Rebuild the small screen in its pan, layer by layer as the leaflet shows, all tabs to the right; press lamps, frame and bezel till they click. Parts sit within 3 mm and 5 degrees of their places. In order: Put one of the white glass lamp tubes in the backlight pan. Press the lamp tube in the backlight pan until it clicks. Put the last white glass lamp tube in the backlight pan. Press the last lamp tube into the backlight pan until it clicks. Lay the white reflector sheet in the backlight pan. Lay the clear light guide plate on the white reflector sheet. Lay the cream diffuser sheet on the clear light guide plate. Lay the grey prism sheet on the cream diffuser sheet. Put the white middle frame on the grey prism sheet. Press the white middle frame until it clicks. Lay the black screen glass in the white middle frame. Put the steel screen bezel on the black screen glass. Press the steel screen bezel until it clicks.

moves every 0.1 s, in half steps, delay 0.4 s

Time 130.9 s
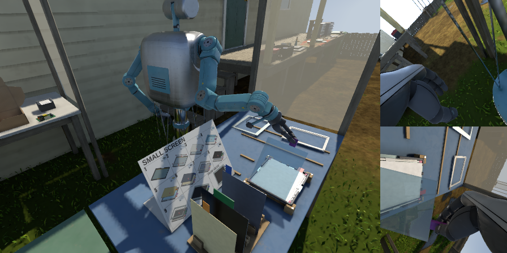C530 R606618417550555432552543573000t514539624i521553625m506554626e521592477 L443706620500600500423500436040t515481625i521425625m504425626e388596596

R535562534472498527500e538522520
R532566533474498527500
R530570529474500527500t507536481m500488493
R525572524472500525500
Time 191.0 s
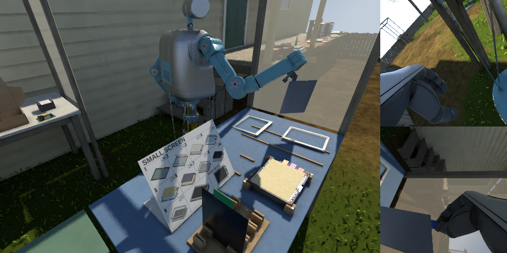C530 R644579514567568530476482595000t515543624i520553624m505552625e558580482 L488706657500600500404500473040t515481625i521425625m504425626e427596658

R497500496483510505500
R492500489473514509500
R489504482469514510500
R485508472470514512500
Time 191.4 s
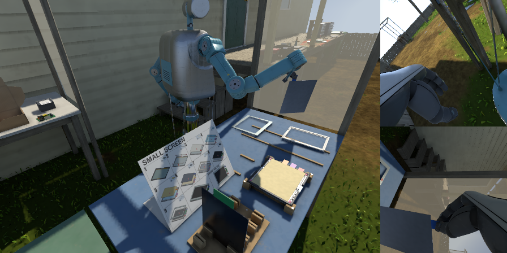C530 R644579514567568529477482596000t515543624i520553624m505552625e558580482 L488706658500600500404500473040t515481625i521425625m504425626e427596658

R481512465470516512500
R476514458468516512500
R473518452468516512500
R470524446467516510500
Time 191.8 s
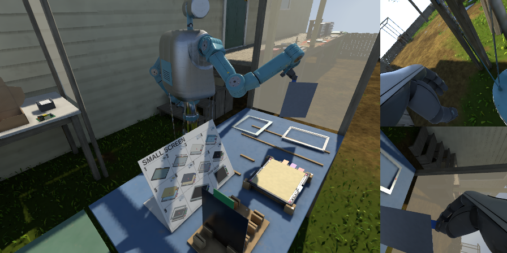C530 R642580510564576509486500599000t515543624i520553625m505552625e557576479 L488706658500600500404500473040t515481625i521425625m504425626e427596658

R469528441469516510500
R468532437470516512500
R466536435468516512500
R466542433468516512500
